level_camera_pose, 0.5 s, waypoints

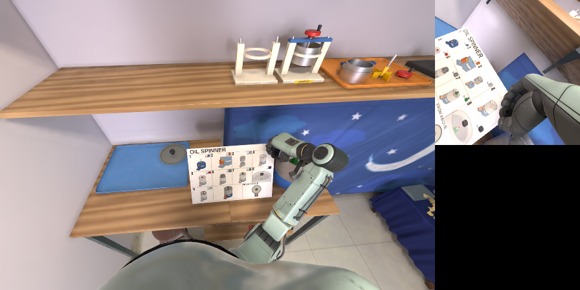R 256 558 461, 5 94 33, -51 -27 82, 24, tips 20 33 148, 31 75 150, 8 77 150, -14 51 67. Base. Head -30 47. Camera 1628, 0 73 68, 100 0 0
R564640365505594533449473582024t500500500i500500500m500500500r500500500 B500500500 E500500

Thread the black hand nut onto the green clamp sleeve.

R590642374504598520449485585009t501513497i499493498m500495497
